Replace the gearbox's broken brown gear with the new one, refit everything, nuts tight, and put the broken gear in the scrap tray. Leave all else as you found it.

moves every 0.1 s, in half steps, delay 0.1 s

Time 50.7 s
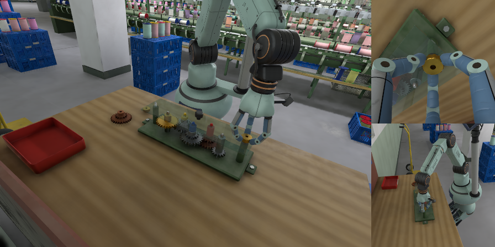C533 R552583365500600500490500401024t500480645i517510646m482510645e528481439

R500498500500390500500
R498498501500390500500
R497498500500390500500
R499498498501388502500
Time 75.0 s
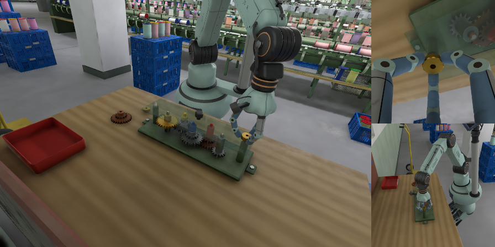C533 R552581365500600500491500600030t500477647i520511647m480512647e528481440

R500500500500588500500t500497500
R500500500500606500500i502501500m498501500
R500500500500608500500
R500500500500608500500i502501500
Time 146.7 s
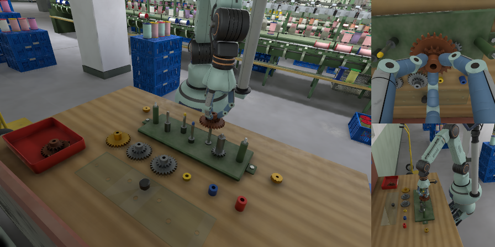C533 R528576384500600500541500409019t500483646i515509646m484509646e518470459

R500504503500496500500
R500512500500496500500
R500522500
R500532500
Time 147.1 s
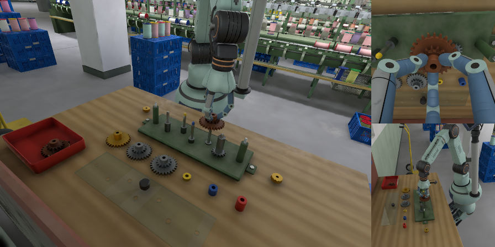C533 R528579385500600500544500410019t500483646i515509646m484509646e518470458

R500540500
R500550500
R500560500
R500554500
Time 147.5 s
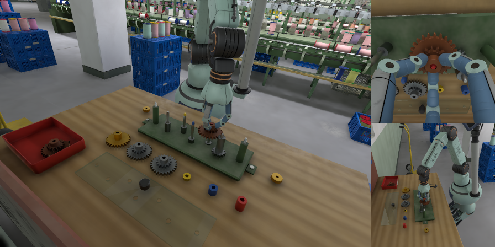C533 R528590385500600500544500410019t500483646i515509646m484509646e519473452

R498544501
R500530503
R501520502
R500510500
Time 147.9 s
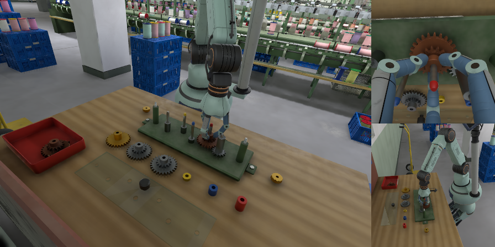C533 R528597385500600500543500410019t500483646i515509646m484509646e519475448

Ri478485485
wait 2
Rt500509496i488492494m512493494
Rt500501500i499500500m501500500
R501500502t500498500i502501500m498501500
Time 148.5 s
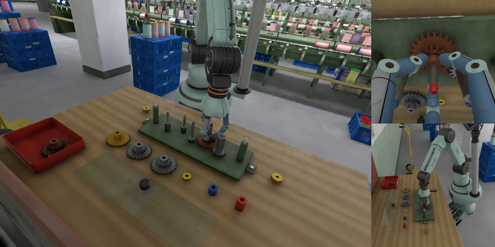C533 R528597385500600500543500410021t500482646i516510647m483510646e519475448

R501498502t500496500i503502500m497502500
R500484500t500489500i509505500m491505500
R500462500t500489500i509505500m490505500
R500436497t500492500i507503500m493504500
R502418490t500497500i503501500m498501500
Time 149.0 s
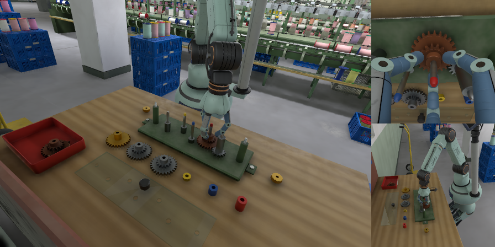C533 R528591385500600500544500410041t500472646i524514646m475514646e519473452

R508416469
R515426447500498500500
R521452423
R523478408
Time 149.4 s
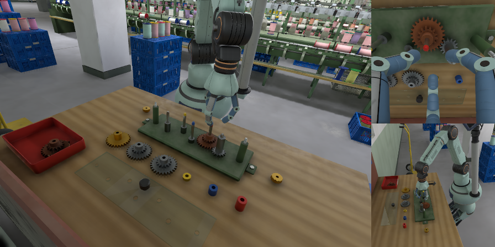C533 R531574376500600499544500410043t500470646i525515646m474515646e520473451

R525502404500498500500
R526516405500498500500
R526528408
R525538410
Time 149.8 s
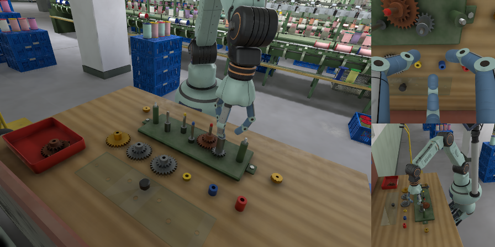C533 R536575356500600501545501411043t500470646i525515646m475515646e524485434

R525546410497498500500
R523550414
R519552425
R516554433499498498500
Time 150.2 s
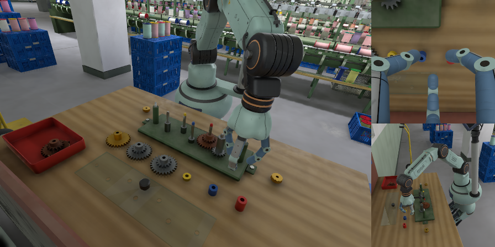C533 R541585337500600501546501411043t500470646i525515646m475515646e528504418

R513552448
R508544464
R506532479
R502522490498500501500
